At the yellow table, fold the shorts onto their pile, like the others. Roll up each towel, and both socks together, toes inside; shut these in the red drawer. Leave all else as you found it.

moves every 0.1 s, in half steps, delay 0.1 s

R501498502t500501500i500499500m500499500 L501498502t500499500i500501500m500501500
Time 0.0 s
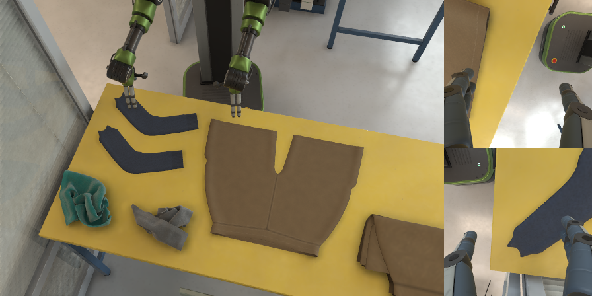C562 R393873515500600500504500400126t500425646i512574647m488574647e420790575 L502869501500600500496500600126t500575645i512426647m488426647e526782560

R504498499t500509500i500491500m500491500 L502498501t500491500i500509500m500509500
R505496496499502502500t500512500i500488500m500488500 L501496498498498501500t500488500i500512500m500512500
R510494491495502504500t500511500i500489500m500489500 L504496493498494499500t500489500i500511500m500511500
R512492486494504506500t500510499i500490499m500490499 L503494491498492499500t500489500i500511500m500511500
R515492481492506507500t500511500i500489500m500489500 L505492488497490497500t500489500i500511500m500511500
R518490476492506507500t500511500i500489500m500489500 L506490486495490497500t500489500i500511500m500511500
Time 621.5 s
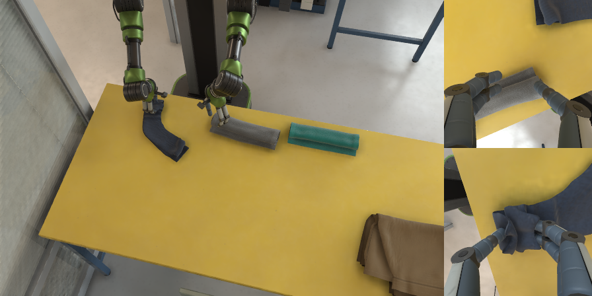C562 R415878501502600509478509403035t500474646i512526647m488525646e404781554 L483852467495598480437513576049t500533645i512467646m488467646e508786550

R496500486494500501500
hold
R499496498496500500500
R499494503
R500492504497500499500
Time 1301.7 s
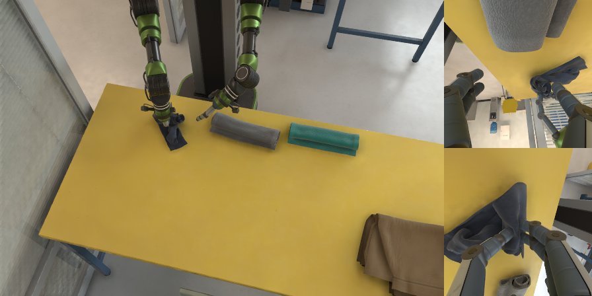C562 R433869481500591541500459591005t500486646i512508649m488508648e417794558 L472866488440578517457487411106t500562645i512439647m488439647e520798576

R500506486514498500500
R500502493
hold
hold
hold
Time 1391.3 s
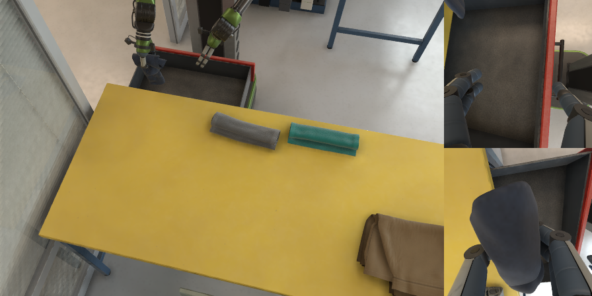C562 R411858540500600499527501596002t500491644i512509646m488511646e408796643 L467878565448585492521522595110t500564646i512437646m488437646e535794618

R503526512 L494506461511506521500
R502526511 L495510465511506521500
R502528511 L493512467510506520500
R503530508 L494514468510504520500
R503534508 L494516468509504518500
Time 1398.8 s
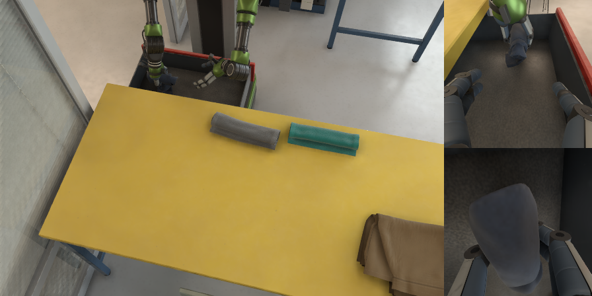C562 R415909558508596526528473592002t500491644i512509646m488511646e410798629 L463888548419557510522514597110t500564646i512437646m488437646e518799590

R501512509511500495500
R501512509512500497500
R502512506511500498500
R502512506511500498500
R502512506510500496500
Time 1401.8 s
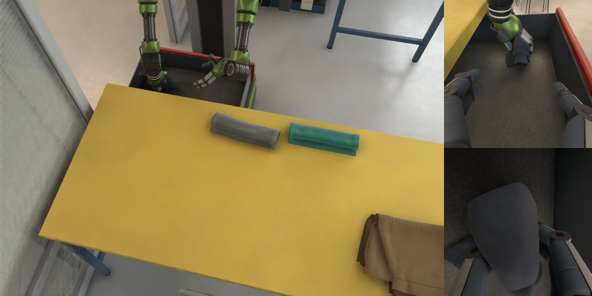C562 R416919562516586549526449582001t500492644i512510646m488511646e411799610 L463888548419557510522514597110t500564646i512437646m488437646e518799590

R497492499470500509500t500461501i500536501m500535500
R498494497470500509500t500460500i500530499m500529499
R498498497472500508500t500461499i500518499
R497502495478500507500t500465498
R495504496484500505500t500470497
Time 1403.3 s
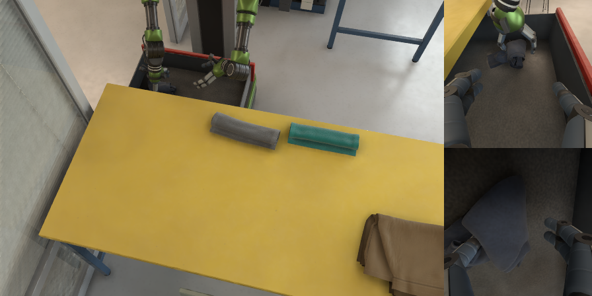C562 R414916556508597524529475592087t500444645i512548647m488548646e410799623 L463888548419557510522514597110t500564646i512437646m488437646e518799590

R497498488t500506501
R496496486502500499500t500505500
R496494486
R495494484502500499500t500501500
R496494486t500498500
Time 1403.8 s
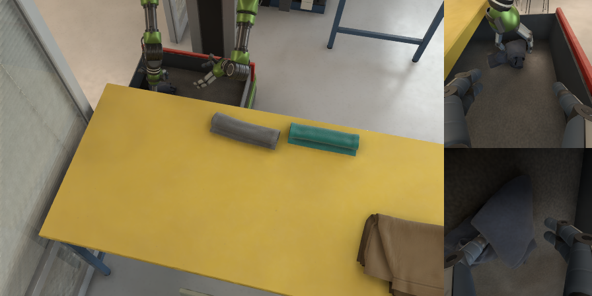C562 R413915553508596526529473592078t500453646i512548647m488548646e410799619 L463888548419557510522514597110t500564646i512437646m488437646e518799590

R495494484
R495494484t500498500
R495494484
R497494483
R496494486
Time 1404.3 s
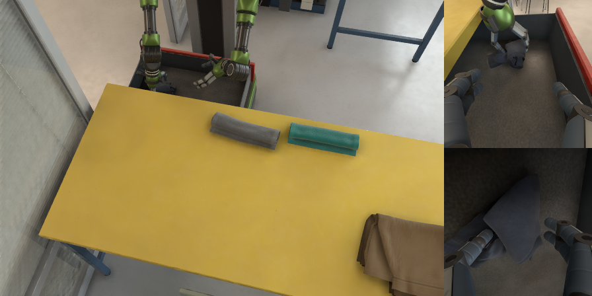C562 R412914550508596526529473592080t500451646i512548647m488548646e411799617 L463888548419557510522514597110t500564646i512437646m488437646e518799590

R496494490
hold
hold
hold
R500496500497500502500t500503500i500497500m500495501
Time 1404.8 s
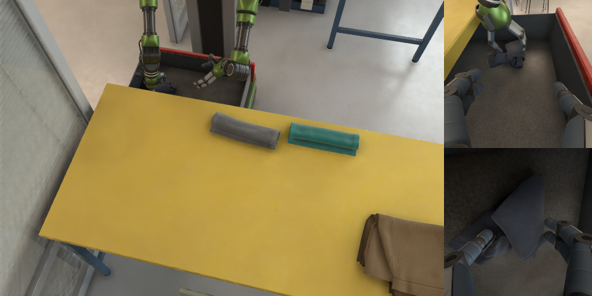C562 R412913548508596526529473592080t500451646i512548647m488548646e411799616 L463888548419557510522514597110t500564646i512437646m488437646e518799590

R500490500490500504500t500511500i500489500m500488501
R501486502484500505500t500511500i500489500m500488500
R500482504480498506500t500511500i500489500m500489500
R501478502477498508500t500502499i500498499m500498499
R500478504477498508500t500505499i500496499m500496499
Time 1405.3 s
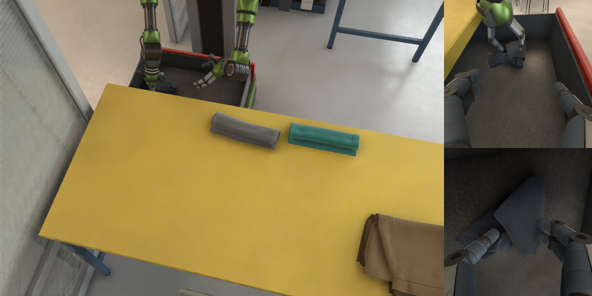C562 R411911548505598518529482594056t500463646i512537647m488535647e410799621 L463888548419557510522514597110t500564646i512437646m488437646e518799590

R502478503475498509500t500501500i500499500m500499500
R502478506475500509500t500505500i500497500m500497500
R504476510472500508500t500502500i500497500
R505476516472498508500t500503500i500498500m500498500
R508478521472498508500t500504500i500496500m500496500
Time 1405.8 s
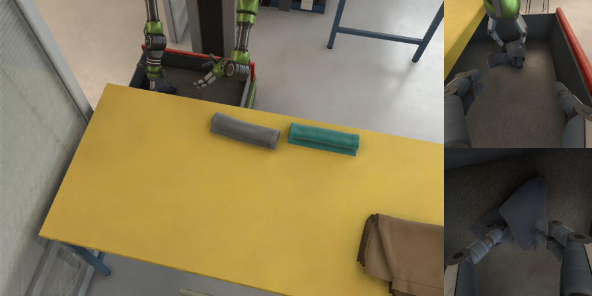C562 R412906548499600499529501596049t500467645i512534646m488533646e409798632 L463888548419557510522514597110t500564646i512437646m488437646e518799590

R509480522472498508500t500500501i500498500m500499500
R509484522475498509500t500499500i500499500
R508488521477498508500m500501500
R508494521480498506500
R508496521480498506500
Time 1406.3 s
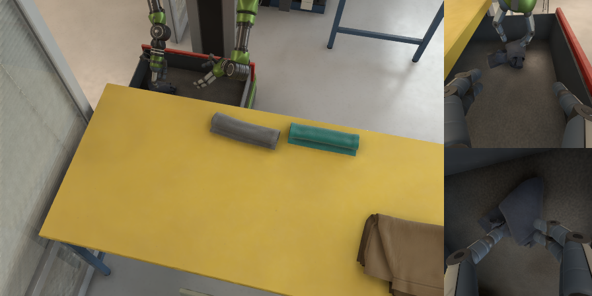C562 R413903552494598481527520594047t500467645i512532646m488531647e404796641 L463888548419557510522514597110t500564646i512437646m488437646e518799590

R508498523482498505500
R510498524483498503500
R510498527485498502500
R510498524486498504500
R508498521488498503500
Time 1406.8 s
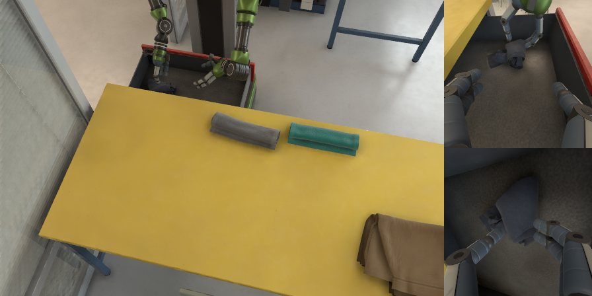C562 R415902557491594468525533591047t500467645i512532646m488532647e396794644 L463888548419557510522514597110t500564646i512437646m488437646e518799590

R506498517
R503500512496500500500
hold
hold
hold
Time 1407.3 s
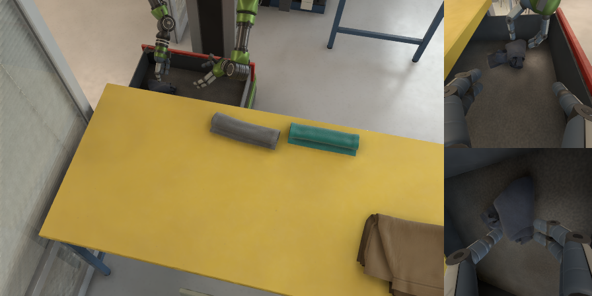C562 R416902559491593464524537590047t500467645i512532646m488532647e393794643 L463888548419557510522514597110t500564646i512437646m488437646e518799590

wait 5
R501502502 L501502502
hold
R501504502 L500504500
R500504500e498508501 L500506500e501508502
R500506500e499510503 L500506500e501510502
R500506500e499510503 L501508502e500512504
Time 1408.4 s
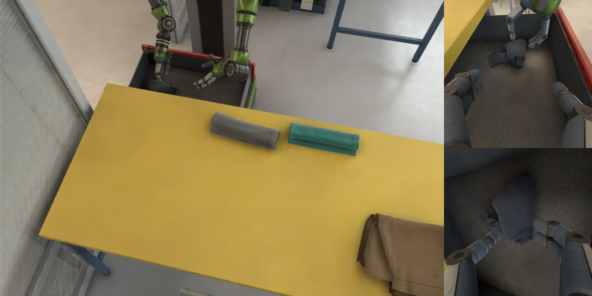C562 R416903559490593465524537590047t500467645i512532646m488532647e393795643 L463889548419557510522514597110t500564646i512437646m488437646e518800590

R501508502e498508501 L501506502e501510502
R501508502e500510500 L501508502e500510500
R501510502e500510500 L501510502e500510500
R500510500e500510500 L500510500e500510500
R500512500e500512500 L500510500e500512500
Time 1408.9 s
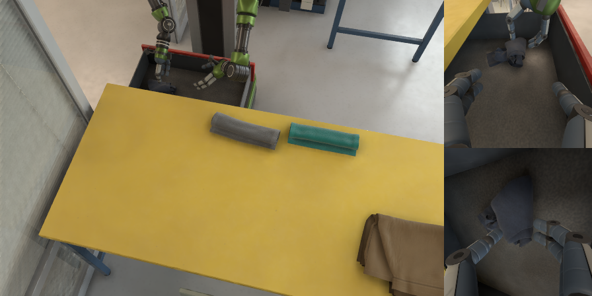C562 R416905559491593465524537590047t500467645i512532646m488532647e393797643 L463891548419557510522514597110t500564646i512437646m488437646e518802590

R500512500e500512500 L500510500e500512500
R501512502e500512500 L501512502e500512500
R501512502e498512501 L501512502e500512500
R501512502e498514501 L501514502e500514500
R500512500e498514501 L500514500e500514500
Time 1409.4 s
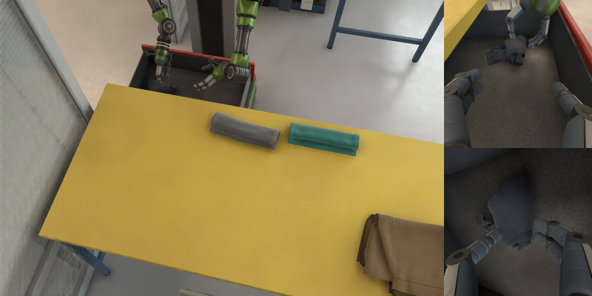C562 R416908559491593465524537590047t500467645i512532646m488532647e393799643 L463893548419557510522514597110t500564646i512437646m488437646e518804590

R500512500e500514500 L500512500e500514500
R501512502e500514500 L501512502e500514500
R501512502e500514500 L501512502e500514500
R501514502e500514500 L501514502e500514500
R498512501e500514500 L501512502e500514500
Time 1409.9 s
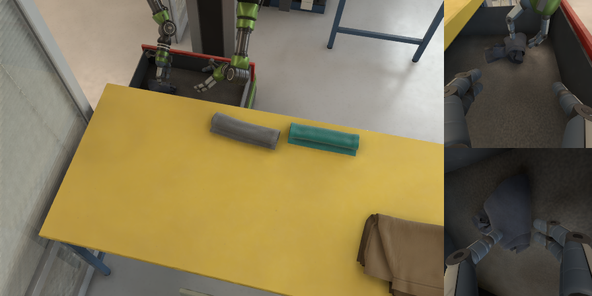C562 R416911559491593465524537590047t500467645i512532646m488532647e393802643 L463897548419557510522514597110t500564646i512437646m488437646e518808590

R500512500e500512500 L500512500e500512500
R500512500e500512500 L500512500e500512500
R501512502e499512498 L500512500e500512500
R501510502e500512500 L501510502e500512500
R501510502e500510500 L501510502e500510500
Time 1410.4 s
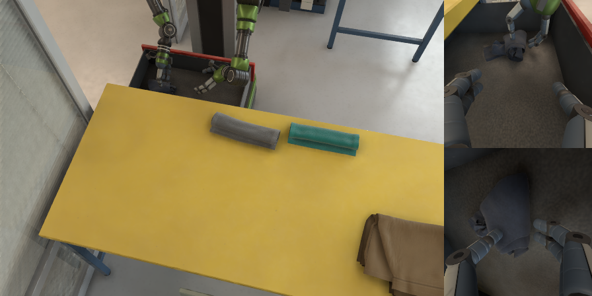C562 R416913559490593465524537590047t500467645i512532646m488532647e393805643 L463899548419557510522514597110t500564646i512437646m488437646e518810590

R501508502e500510500 L501508502e500510500
R500508500e500508500 L501508502e500508500
R500508500e500508500 L500508500e500508500
Re500508500 Le500508500
R501506502 L498506501
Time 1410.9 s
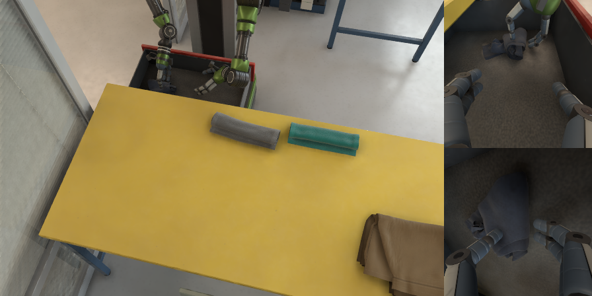C562 R416915559491593465524537590047t500467645i512532646m488532647e393806643 L463901548419557510522514597110t500564646i512437646m488437646e518812590

R501504502 L499504503
R501504502 L501504502
hold
R500502500
hold
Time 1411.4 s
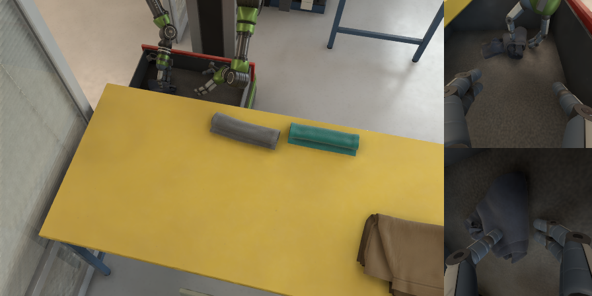C562 R416916559490593465524537590047t500467645i512532646m488532647e393807643 L463902548419557510522514597110t500564646i512437646m488437646e518812590

hold
hold
R499500498t500505500i500495500m500495500
R498502497502498499500
R498504494t500505500m500495500
R498504494503500501500t500505500i500495500m500495500
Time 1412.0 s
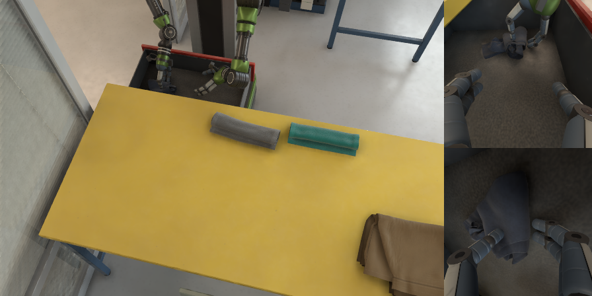C562 R415916559491593465524536590041t500470645i512529646m488529647e394807643 L463902548419557510522514597110t500564646i512437646m488437646e518812590

R498504494t500505500i500495500m500495500
R498502494498500501500t500505500m500495500
R497502492494500502500t500505500i500495500m500495500
R498502494492500503500t500505500i500495500m500495500
R498502494489500502500t500505500m500495500
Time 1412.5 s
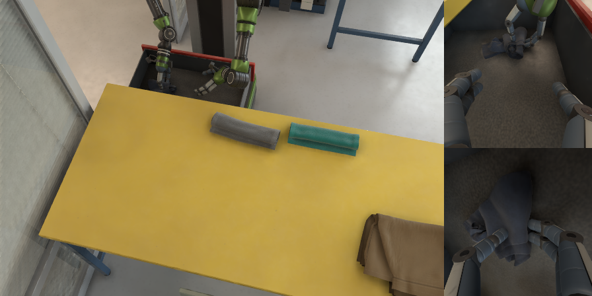C562 R415917557490593465524537590028t500477645i512523646m488522646e395808643 L463902548419557510522514597110t500564646i512437646m488437646e518812590

R498502494488500503500t500505500i500495500m500495500
R497502495486500504500t500505500i500495500m500495500
R498502494483500506500t500505500m500495500
R498502494480500506500t500505500i500495500m500495500
R501502494478500507500t500506500i500495500m500495500
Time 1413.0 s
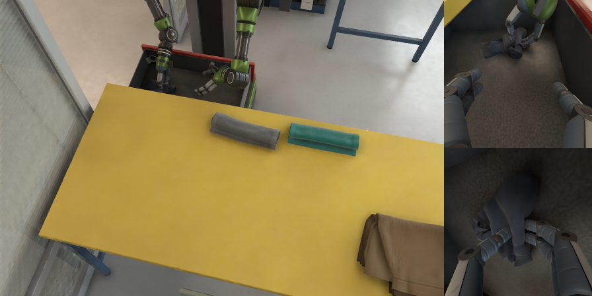C562 R414917556488589456523545586016t500483646i512516647m488515647e395808640 L463902548419557510522514597110t500564646i512437646m488437646e518812590

R500502496483500503500t500506500i500495500m500494500
Rt500507500i500495500m500494500
R500500500t500502499i500494500m500493499
Ri500494500m500492499
Ri500493499m500492499
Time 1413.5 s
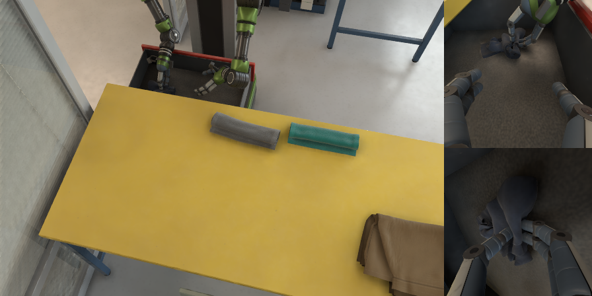C562 R414917554486584447522555581009t500485647i512512648m488511648e395809636 L463902548419557510522514597110t500564646i512437646m488437646e518812590

Ri500492499m500492499
Ri500492499m500491499
Ri500492498m500492498
Rt500508497i500495497m500494497
Rt500512496i500493497m500492496
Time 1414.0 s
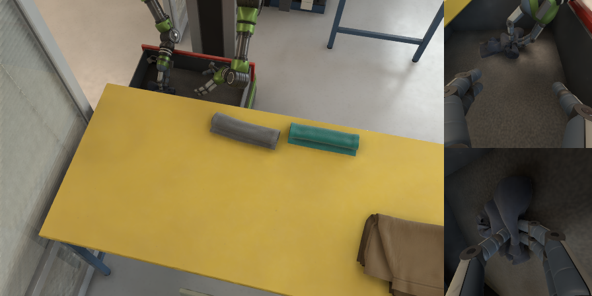C562 R414917554486584447522554581006t500483647i512506648m488506648e395809636 L463902548419557510522514597110t500564646i512437646m488437646e518812590

Rt500515495i500491496m500490495
Rt500515495
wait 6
R501500502
R503500505503502501500
R503500508504504500500
R505498511504504500500
R506498513506506498500
R507498515506506498500
R507498515508506497500
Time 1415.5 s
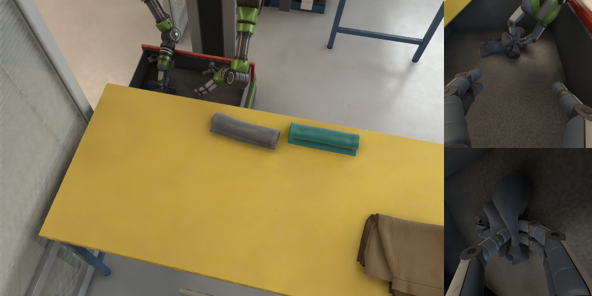C562 R415917556485585450524552582006t500483647i512506648m488506648e393809635 L463902548419557510522514597110t500564646i512437646m488437646e518812590

R506498517508508497500
R507498519510508496500
R510496520511510495500
R511496521514510496500
R511496521514510496500m500489495
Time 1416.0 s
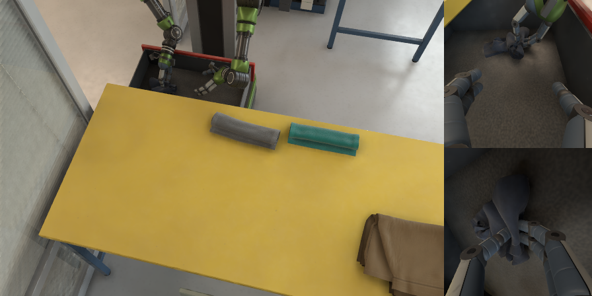C562 R416917560484588456529547583006t500483647i512506648m488506648e390808635 L463902548419557510522514597110t500564646i512437646m488437646e518812590

R512496523514510496500
R510496524515510493500
R511496521515510493500
R509496522515510493500
R510496520515510493500
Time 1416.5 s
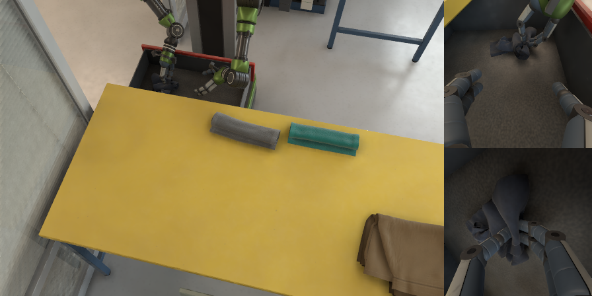C562 R418916564485593466537537585006t500483647i512507648m488506648e388808635 L463902548419557510522514597110t500564646i512437646m488437646e518812590

R510496520516510492500
R509494518516508492500
R508494516516506492500
R507492515516504492500
R504490514516502492500
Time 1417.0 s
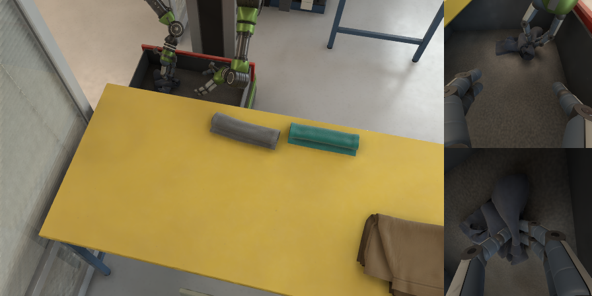C562 R420915569489597479544524586006t500483647i512507648m488506648e387807638 L463902548419557510522514597110t500564646i512437646m488437646e518812590

R503484512516500492500
R502480511515500490500
R504476510515498490500
R503474508515498490500
R502472506516496492500
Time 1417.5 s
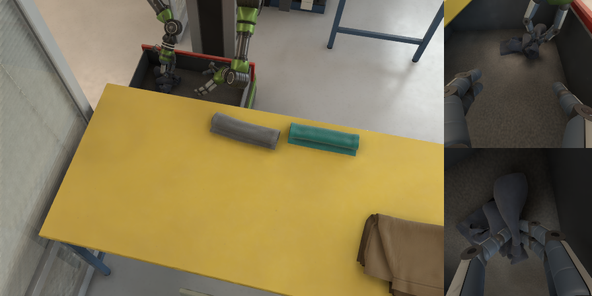C562 R421912571494599490546512588006t500483647i512507648m488507648e387806643 L463902548419557510522514597110t500564646i512437646m488437646e518812590

R502472503516496492500
R499474503516496492500t500513495
R499478498516496492500
R498480497516494492500i500490495
R499480491515494490500
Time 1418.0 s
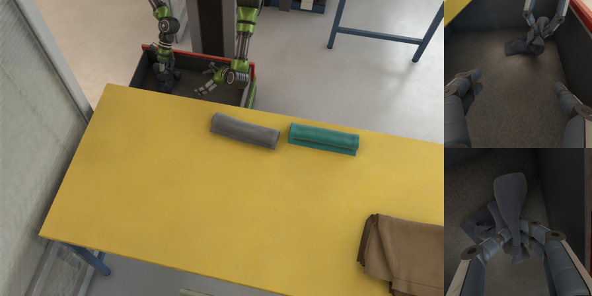C562 R421907572500600502544499590006t500484646i512507648m488507648e391805649 L463902548419557510522514597110t500564646i512437646m488437646e518812590

R498480489515492493500
R497482488515492493500
R497486488515492493500
R496490486516492492500
R496492486516492492500
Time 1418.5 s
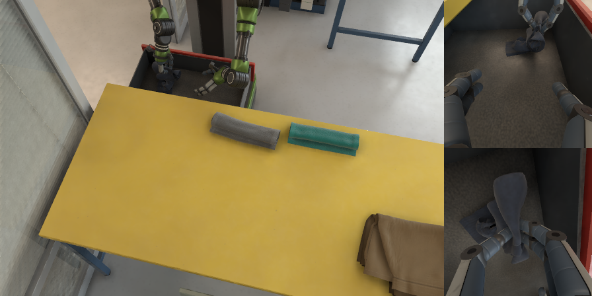C562 R421903570505599513538486591006t500484646i512508648m488507649e398805650 L463902548419557510522514597110t500564646i512437646m488437646e518812590

R497496483516492495500
R497498483516492495500
R498500482516492495500
R497500481516494495500
R496500479516492495500
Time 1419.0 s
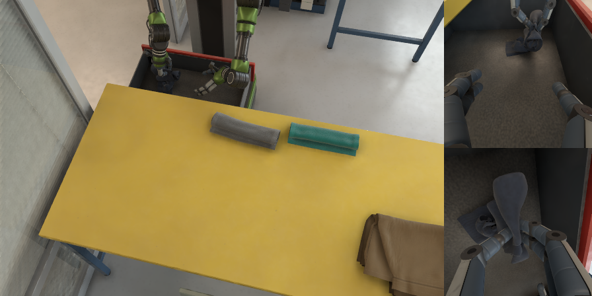C562 R420903567508597525532474591006t500484646i512508648m488507649e404808645 L463902548419557510522514597110t500564646i512437646m488437646e518812590

R496502479516492495500
R496500479515492493500
R496502479513494494500
R497502481511494495500
R498502482511496498500
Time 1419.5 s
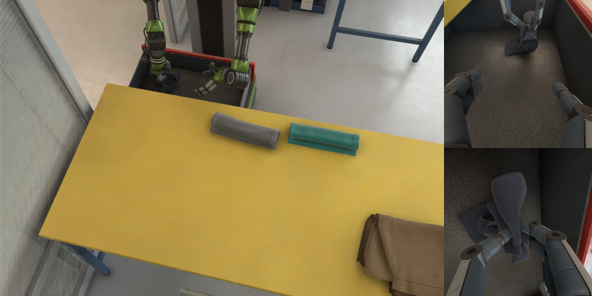C562 R420903563510593536526463589006t500484646i512508648m488507649e408810637 L463902548419557510522514597110t500564646i512437646m488437646e518812590

R498502485509496499500
R499502487508496497500
R500502488506496498500
R499502491506496498500
R498502494
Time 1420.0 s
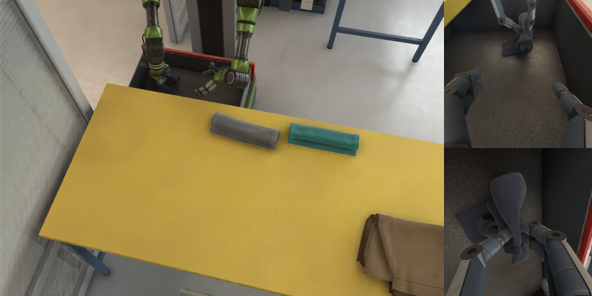C562 R419904559511590542523456587006t500485646i512508648m488507649e409812630 L463902548419557510522514597110t500564646i512437646m488437646e518812590

hold
R499500498
hold
hold
hold
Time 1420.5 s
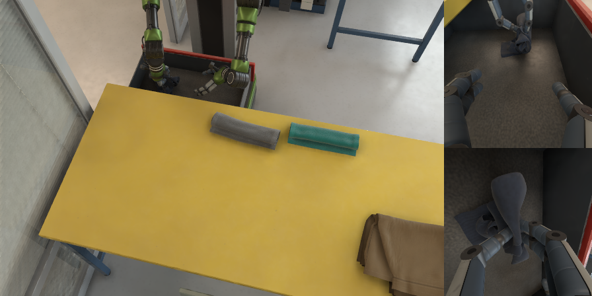C562 R419904558510589544522455587006t500485646i512508648m488507649e410812628 L463902548419557510522514597110t500564646i512437646m488437646e518812590

hold
R502498506
R502498511
R505498518
R506498525497500499500
R505498527
R506498529497502499500
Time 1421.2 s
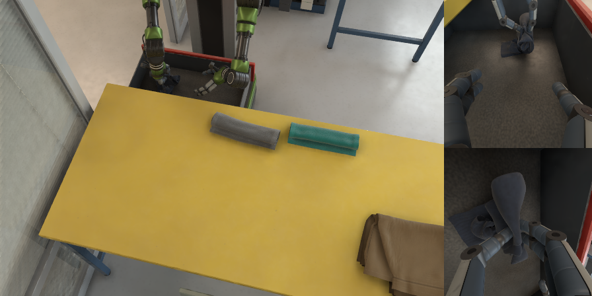C562 R420904561510590543522456587006t500485646i512508648m488507649e409811631 L463902548419557510522514597110t500564646i512437646m488437646e518812590

R506498529497502499500
R506498529
R506498529496500500500
R506498529
R506498529
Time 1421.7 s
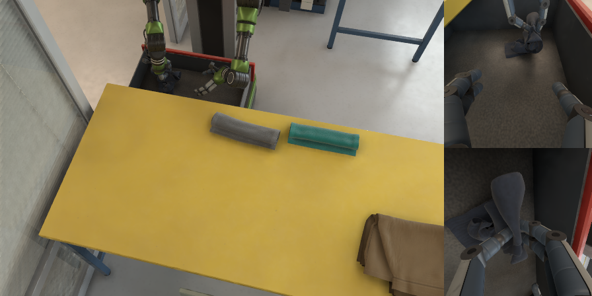C562 R421903567511590541522457588006t500485646i512508648m488507649e408810636 L463902548419557510522514597110t500564646i512437646m488437646e518812590

R505498527498502501500
R506500525
R505500518497502499500
hold
R502498506
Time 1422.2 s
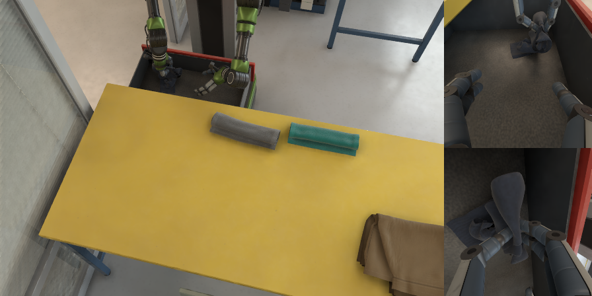C562 R422903571511591540523459588006t500485646i512508648m488507649e406809641 L463902548419557510522514597110t500564646i512437646m488437646e518812590

hold
hold
hold
R499500498
R498500497503500501500
R497500492504500500500
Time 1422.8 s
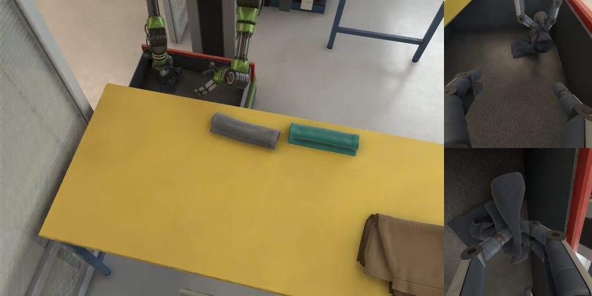C562 R422903571511591540523459588006t500485646i512508648m488507649e406809642 L463902548419557510522514597110t500564646i512437646m488437646e518812590

R498500489506500498500
R497498483506500498500
R496498479509500499500
R496498479509500499500
R495500477509500499500
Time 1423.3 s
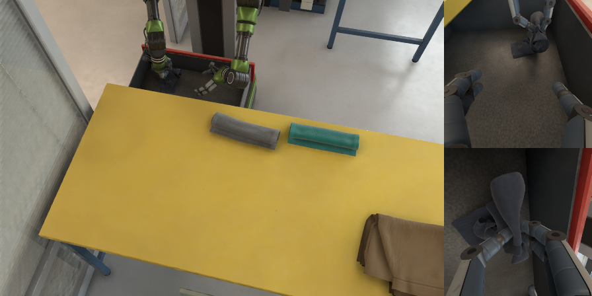C562 R421903569512589544523454586006t500485646i512508648m488507649e408810638 L463902548419557510522514597110t500564646i512437646m488437646e518812590

R496500479509500499500
R495500477508500497500
R496500479508498497500
R495500477508500497500
R495502477509500499500
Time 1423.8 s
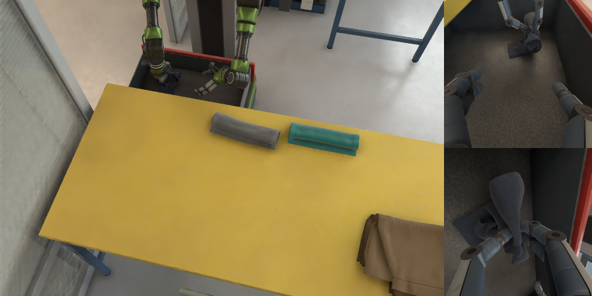C562 R420903563513586550522448583006t500485646i512508648m488507649e409812629 L463902548419557510522514597110t500564646i512437646m488437646e518812590

R495502477508500497500
R496504479506500498500
R496504479506500498500
R494504480
R495504482
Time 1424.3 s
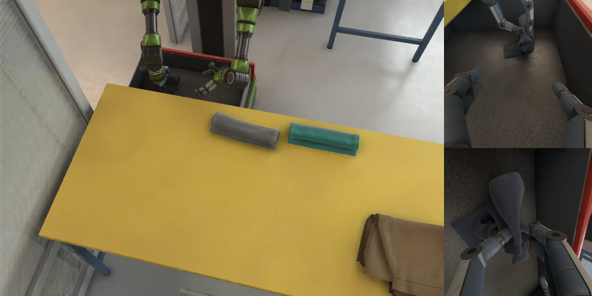C562 R419904558514583554522444580006t500485646i512508648m488507649e410812621 L463902548419557510522514597110t500564646i512437646m488437646e518812590

R495506482498500501500
R497508481496500500500
R498508485496500500500
R499508487496500500500
R498506489496500500500
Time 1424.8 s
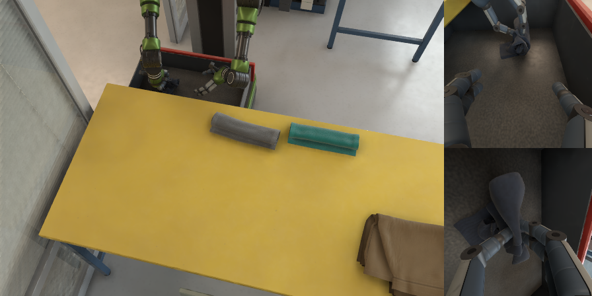C562 R419906555514584553522445581006t500485646i512508648m488508649e411812618 L463902548419557510522514597110t500564646i512437646m488437646e518812590

R497504492497500502500
hold
hold
hold
hold
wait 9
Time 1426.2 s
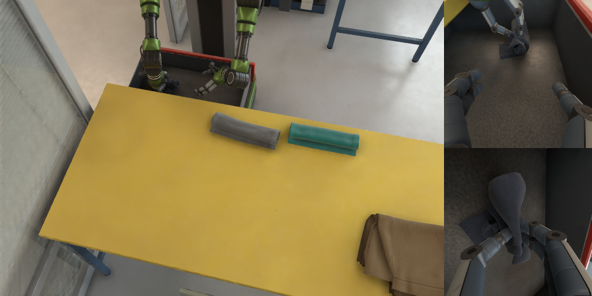C562 R418907553513585552522447582006t500485646i512508648m488508649e411812617 L463902548419557510522514597110t500564646i512437646m488437646e518812590

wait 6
R500502500497500499500
R501504497
R500506496494500502500
R498508494492500503500
R498510494489500502500
R499512491487500501500
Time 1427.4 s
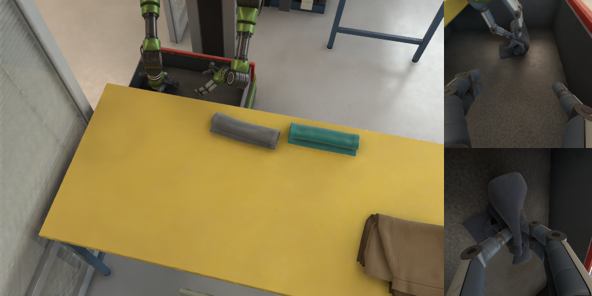C562 R418908552513587549523450583006t500485646i512508648m488508649e411812617 L463902548419557510522514597110t500564646i512437646m488437646e518812590

R499512491485500502500
R497512492485500502500
R498510494486500504500
R500508496486500504500
R500506496484500505500
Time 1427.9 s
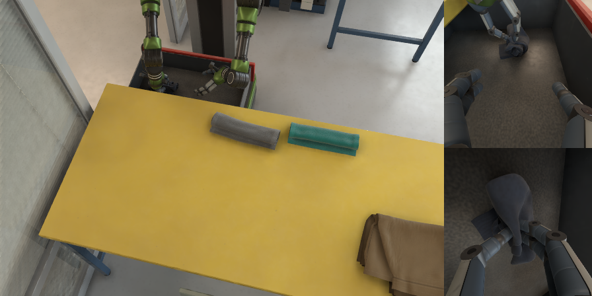C562 R418911550511591540523459588006t500485646i512508648m488507649e410812620 L463902548419557510522514597110t500564646i512437646m488437646e518812590

R500506496484500505500
R500506496485500502500
R498506497485498502500
R498506497485500502500
R499504498486500504500
